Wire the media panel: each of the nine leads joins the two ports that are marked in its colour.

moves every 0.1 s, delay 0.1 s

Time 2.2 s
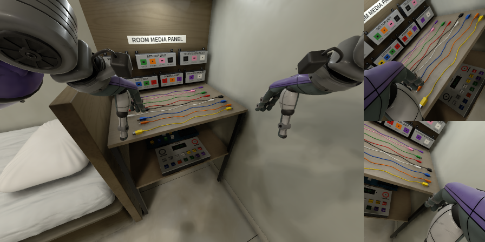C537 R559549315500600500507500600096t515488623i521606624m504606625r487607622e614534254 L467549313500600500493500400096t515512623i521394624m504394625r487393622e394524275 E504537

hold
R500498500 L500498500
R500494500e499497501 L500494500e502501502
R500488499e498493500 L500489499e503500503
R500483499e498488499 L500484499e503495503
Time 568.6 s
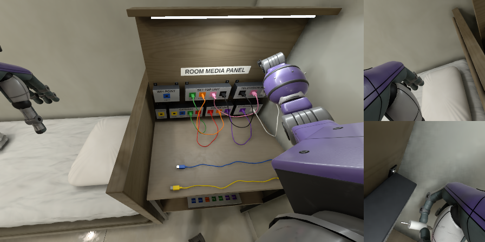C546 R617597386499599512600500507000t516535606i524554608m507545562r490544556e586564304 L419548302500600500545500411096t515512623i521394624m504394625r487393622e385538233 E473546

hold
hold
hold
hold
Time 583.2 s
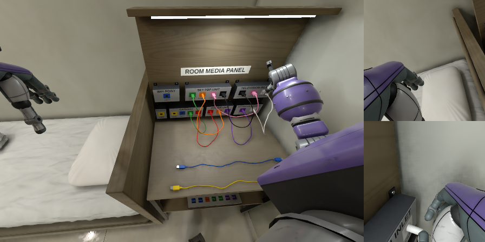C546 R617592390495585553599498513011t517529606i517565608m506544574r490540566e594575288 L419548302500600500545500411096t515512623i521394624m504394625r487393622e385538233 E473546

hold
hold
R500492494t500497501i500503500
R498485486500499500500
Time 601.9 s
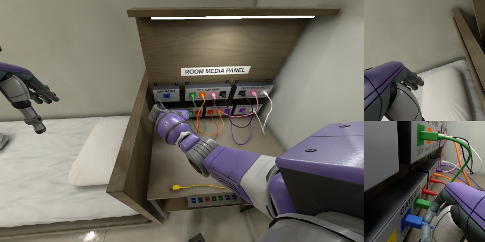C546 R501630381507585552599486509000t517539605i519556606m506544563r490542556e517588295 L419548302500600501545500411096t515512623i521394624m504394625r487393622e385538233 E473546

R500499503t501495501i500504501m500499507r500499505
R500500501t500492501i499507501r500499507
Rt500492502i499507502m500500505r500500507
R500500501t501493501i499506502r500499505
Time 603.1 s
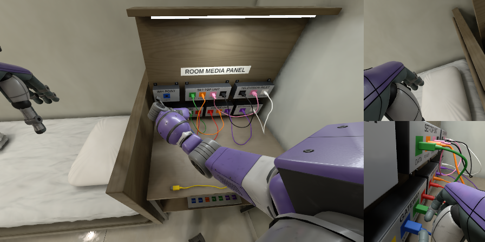C546 R501626380507585552599486510008t518530607i518564608m506544574r490540566e519589294 L419548302500600500545500411096t515512623i521394624m504394625r487393622e385538233 E473546

hold
hold
R499492494t499495500i499504500
R497484487500498501500
R495484475500492502500
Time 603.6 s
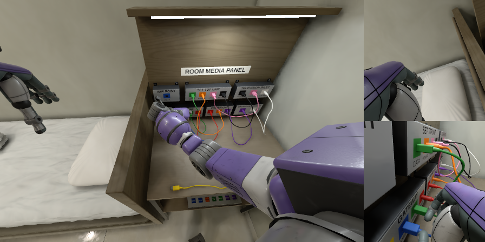C546 R500623377506585553598486511013t517527607i517567608m506544574r490540566e521591292 L419548302500600500545500411096t515512623i521394624m504394625r487393622e385538233 E473546

R494490466499486503500
R491501461499482504500
R489509464500481505500
R489514467500481505500
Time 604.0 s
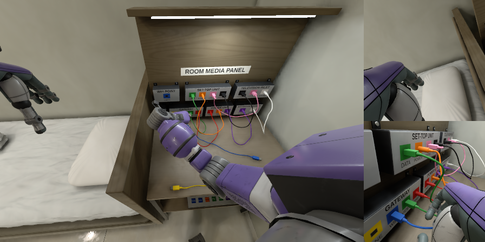C546 R496622363489585551594492533015t517526607i517568608m506544574r490540566e531601280 L419548302500600500545500411096t515512623i521394624m504394625r487393622e385538233 E473546

R491514470500481505500e532514474
R494513471500480504500e538510480
R497512471500480504500e542507482
R499511472500481504500e541505482
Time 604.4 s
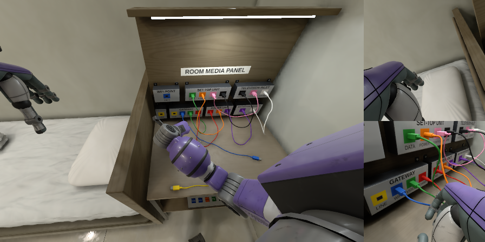C546 R492627351471584546582497557015t517526607i517568608m506544574r490540566e545606271 L419548302500600500545500411096t515512623i521394624m504394625r487393622e385538233 E473546

R500509472500481504500e541502482
R501509472501481504500
R501508472501480503500
R502508471501480503500
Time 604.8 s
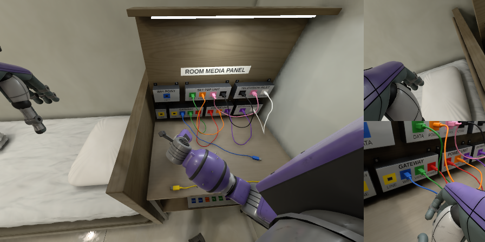C546 R492631339455581537563500577015t517526607i517568608m506544574r490540566e562606263 L419548302500600500545500411096t515512623i521394624m504394625r487393622e385538233 E473546

R502508471501480502500
R503509469502480501500e541486491
R503508467502480501500
R504508464502481500500
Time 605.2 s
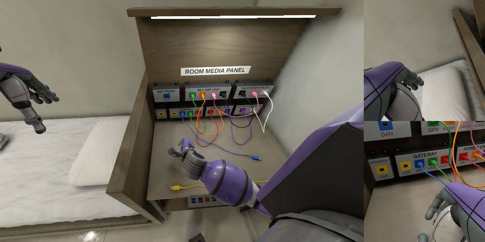C546 R493634327446580526542499591015t517526607i517568608m506544574r490540566e574603260 L419548302500600500545500411096t515512623i521394624m504394625r487393622e385538233 E473546

R505508460502481498500
R507508455502481497500e533480491
R508508451501482496500e531479491
R509506449501484496500e526481489
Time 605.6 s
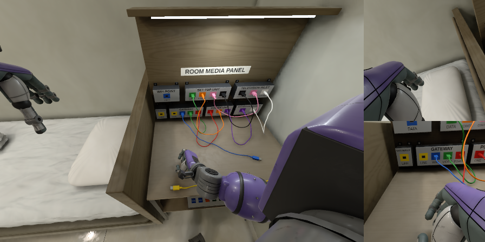C546 R495637310443581513516496599015t517526607i517568608m506544574r490540566e588595256 L419548302500600500545500411096t515512623i521394624m504394625r487393622e385538233 E473546

R509504450500486496500
R510502455500489497500
R510502464500492497500
R508507476500495498500
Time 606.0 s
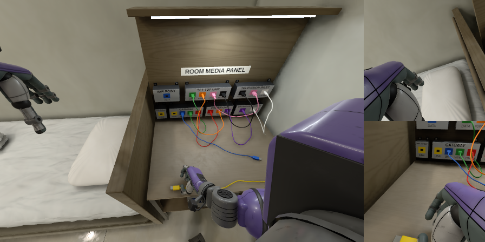C546 R499638290446584503498495600015t517526607i517568608m506544574r490540566e598588250 L419548302500600500545500411096t515512623i521394624m504394625r487393622e385538233 E473546

R504511488
R502509496
R501504499
hold
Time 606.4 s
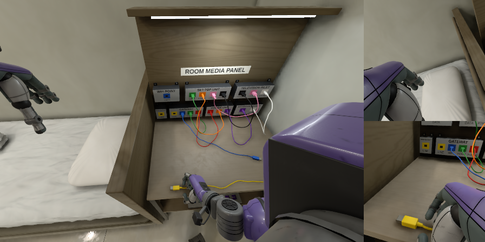C546 R501642285447585502495495600015t517526607i517568608m506544574r490540566e600586246 L419548302500600500545500411096t515512623i521394624m504394625r487393622e385538233 E473546

hold
R491499505e494506508
R484500509e487512510
R484505507e486513505
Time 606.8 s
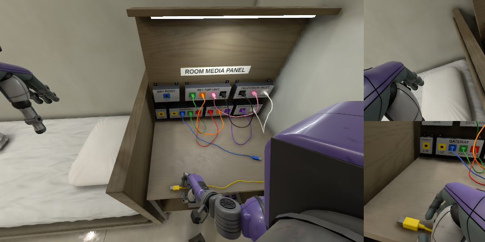C546 R498642286447585502495494600015t517526607i517568608m506544574r490540566e599587247 L419548302500600500545500411096t515512623i521394624m504394625r487393622e385538233 E473546

R489510503e489510499
R495510500e494506498
R499508500e497503498
Re499501499
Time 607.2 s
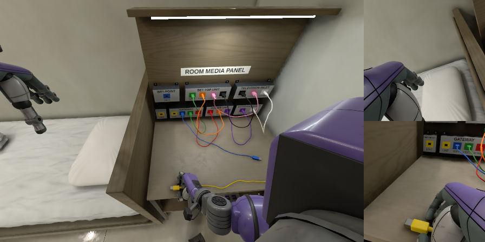C546 R494645287447585502495495600015t517526606i517568608m506544574r490540566e594591248 L419548302500600500545500411096t515512623i521394624m504394625r487393622e385538233 E473546

R500503500i500500499
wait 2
Rt500504501i501495500
hold
Rt500504501
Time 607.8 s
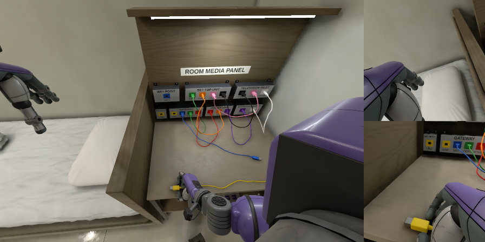C546 R494645287447585501495495600012t518527606i518565608m506544574r490540566e594591248 L419548302500600500545500411096t515512623i521394624m504394625r487393622e385538233 E473546

Ri500495500
Rt499502500i500495500
Rt499502500i500495500
Rt499503500i501495500
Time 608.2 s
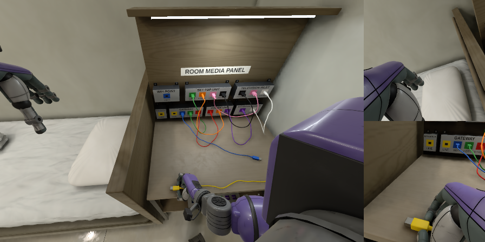C546 R494646287447585502495495600007t519530606i518560608m506544574r490540566e594591248 L419548302500600500545500411096t515512623i521394624m504394625r487393622e385538233 E473546

Rt499502500i500498499
Rt500508497i502493495m500500498r500500498
Rt500513494i502488492m500500497r500500497
Rt501514493i503486491m500500497
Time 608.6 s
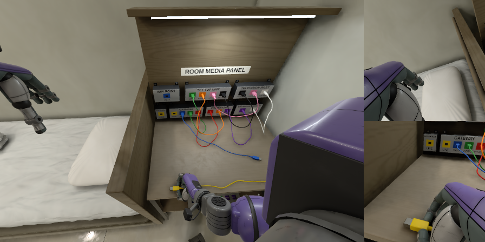C546 R494646287447585502495495600005t519532606i518559608m507544574r490540565e594591248 L419548302500600500545500411096t515512623i521394624m504394625r487393622e385538233 E473546

Rt500515493i503484491m500500497r500500497
Rm500500497r500500497
Rm500500497
Rt500515492m500500497r500501497
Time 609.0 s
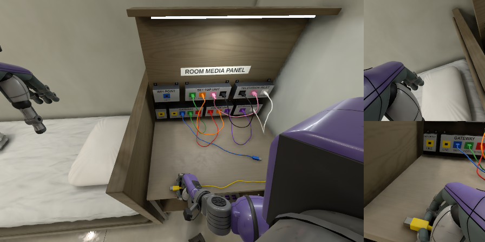C546 R494646287447585502495495600004t519532606i519559608m507544570r490540561e594591248 L419548302500600500545500411096t515512623i521394624m504394625r487393622e385538233 E473546

hold
Rm500500497r500501497
R500499502t501519489i503480486m500500497r500501498
R499491506t503527481i505474478
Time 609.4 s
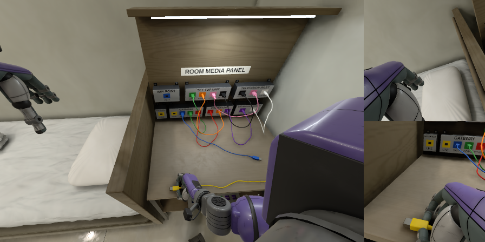C546 R494646287447585502495495600004t519533606i520559609m507544566r490541558e594591248 L419548302500600500545500411096t515512623i521394624m504394625r487393622e385538233 E473546

R497484514500501500500t503527481m500501498r500501499
R493481528500505501500t502525484i506476482m500501498r500501498
R489484541499509502500t501520488i505479486m500501497
R487489549499514503500t500516490i504482489r500501498e474517516
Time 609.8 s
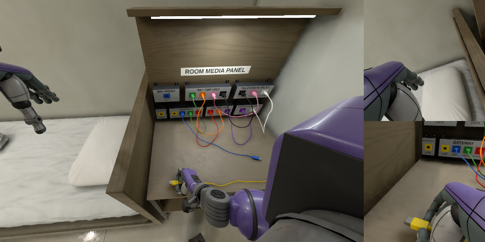C546 R492640295446584504500495600004t519533607i518559609m507545563r490543556e591594253 L419548302500600500545500411096t515512623i521394624m504394625r487393622e385538233 E473546

R488494549499517503500t500514492i504484491m500501499e469519512
R490498545499519503500t500515491i504484490e466520507
R491499540498520503500t500518489i504481487m500500501r500500501e464519504
R493500536498520503500t501520488i505480486e463517503
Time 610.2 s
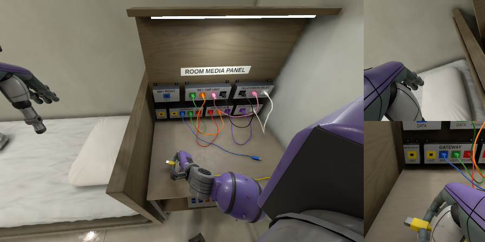C546 R488637313445582514520497598005t519533607i518559609m507546561r490544554e581599256 L419548302500600500545500411096t515512623i521394624m504394625r487393622e385538233 E473546

R495499532498520502500t500518489i504481487e464514502
R497499530498520501500t501516491i504483489e464512503
R499498528498520501500e465510504
R503497526498519501500t500515492i503484490e468507505
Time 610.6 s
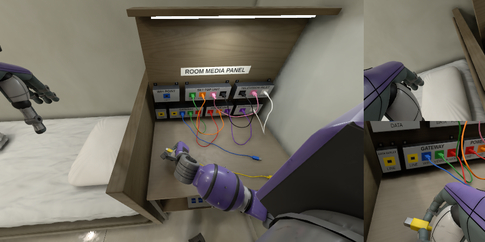C546 R486637327448581526547502588004t519533607i518559609m507545562r490544555e566606258 L419548302500600500545500411096t515512623i521394624m504394625r487393622e385538233 E473546

R506495524498520500500t500514492e470505506
R508492522498520500500
R509492521497519499500t501515491i503483489e473501512
R507492523498520499500t501514492i502484490e477498523
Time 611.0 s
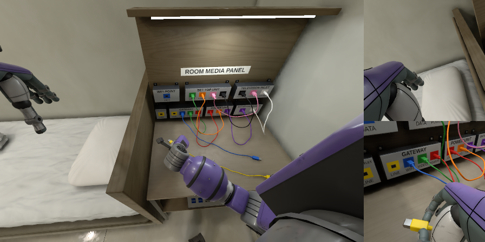C546 R488635338456582537569505572004t518533607i520559609m507545562r490544555e554608260 L419548302500600500545500411096t515512623i521394624m504394625r487393622e385538233 E473546

R504493524498520499500e479493533
R501494526498520499500e475491533
R499494528498520499500t501515492e468490528
R498496529498519498500t502517490i504482488
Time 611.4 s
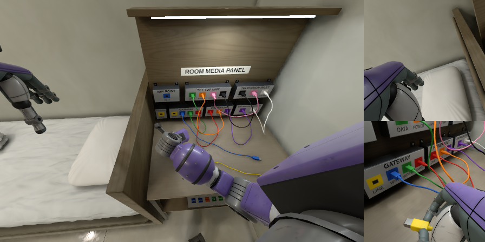C546 R491632348468583545587506550005t518533607i518559609m507545562r490544555e544606271 L419548302500600500545500411096t515512623i521394624m504394625r487393622e385538233 E473546

R497496532499520498500t501515492i503484490
R496496535499520498500
R495496535499519498500t502518490i504481487
R495496536499518498500t502521487i503479484
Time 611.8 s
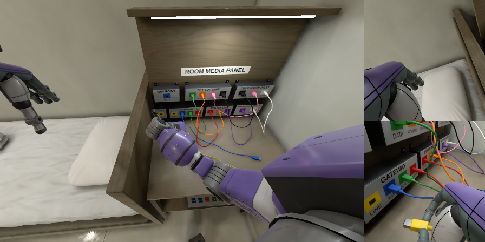C546 R490631361484585550597504523004t518533607i520559609m507545562r490544555e528600282 L419548302500600500545500411096t515512623i521394624m504394625r487393622e385538233 E473546

R495498534499515499500t503523485i504476482
R497499527500509499500t504526482i506474479
R499500518t504528479i507472476
R500501508500500500500
